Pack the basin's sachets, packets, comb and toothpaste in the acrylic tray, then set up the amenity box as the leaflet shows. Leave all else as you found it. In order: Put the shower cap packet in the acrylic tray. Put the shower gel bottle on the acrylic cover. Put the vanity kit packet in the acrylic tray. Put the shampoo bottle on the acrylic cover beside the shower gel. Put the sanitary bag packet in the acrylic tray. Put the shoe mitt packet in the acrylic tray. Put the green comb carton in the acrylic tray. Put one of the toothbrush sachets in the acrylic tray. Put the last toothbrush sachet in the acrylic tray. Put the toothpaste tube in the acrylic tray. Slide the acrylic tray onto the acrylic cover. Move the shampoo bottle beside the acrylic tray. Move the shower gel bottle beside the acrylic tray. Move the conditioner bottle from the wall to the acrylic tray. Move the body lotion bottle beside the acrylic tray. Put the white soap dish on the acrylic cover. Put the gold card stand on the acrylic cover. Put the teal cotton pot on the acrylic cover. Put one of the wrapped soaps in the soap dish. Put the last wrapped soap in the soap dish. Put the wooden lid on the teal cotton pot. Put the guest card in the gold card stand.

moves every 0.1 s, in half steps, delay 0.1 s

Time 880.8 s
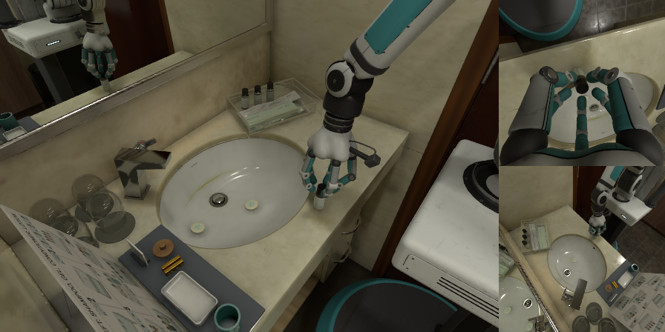C543 R539634383489598482404494528036t500474647i525492647m515521646r484521647l475492646e594489359

hold
hold
R502498499
hold
R502498499
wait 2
Rt500504500i496501500m498498500r503497500l503501500
Rt500506500i495502500m497496500r503496500l504502500
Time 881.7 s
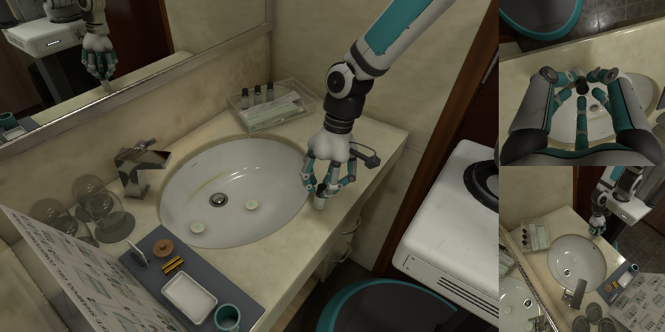C543 R539634382488598483404494528036t500474647i525492647m515521646r484521647l475492646e594489359

Ri495502500r503495500l504502500
Rt500506500i495502500m497496500r503495500l505502500
Rt500506500i494502500m497496500r504495500l505501500
Rt500506500i494502500m497496500r504495500l505501500
Rt500506500i494502500m497496500r504495500l505501500
